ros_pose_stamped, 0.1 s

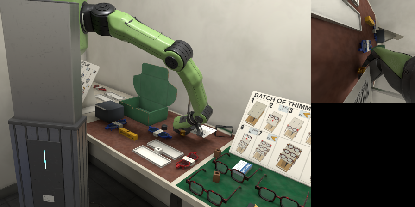R 158 -536 23, 63 -19 -75, 22 97 -6, 9, tips 15 29 124, 15 63 125, 6 44 66, -10 41 58. Base. Camera -993 -460 578, 94 5 -34, 8 -99 7
pose: {position: {x: 0.1578, y: -0.5360, z: 0.0229}, orientation: {x: 0.093, y: 0.932, z: -0.065, w: 0.345}}
gripper: {position: 0.0090}
thumb: {thumb_x: 0.0152, thumb_y: 0.0291, thumb_z: 0.1237}
index: {index_x: 0.0153, index_y: 0.0626, index_z: 0.1249}
middle: {middle_x: 0.0064, middle_y: 0.0436, middle_z: 0.0655}
ring: {ring_x: -0.0100, ring_y: 0.0415, ring_z: 0.0577}
base: {forward: 0.0000, left: 0.0000, turn_left: 0.000}

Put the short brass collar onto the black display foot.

pose: {position: {x: 0.1597, y: -0.5235, z: 0.0536}, orientation: {x: 0.058, y: 0.935, z: 0.007, w: 0.349}}
gripper: {position: 0.0000}
thumb: {thumb_x: 0.0162, thumb_y: 0.0467, thumb_z: 0.1182}
index: {index_x: 0.0180, index_y: 0.0444, index_z: 0.1185}
middle: {middle_x: 0.0063, middle_y: 0.0436, middle_z: 0.0639}
ring: {ring_x: -0.0100, ring_y: 0.0422, ring_z: 0.0562}
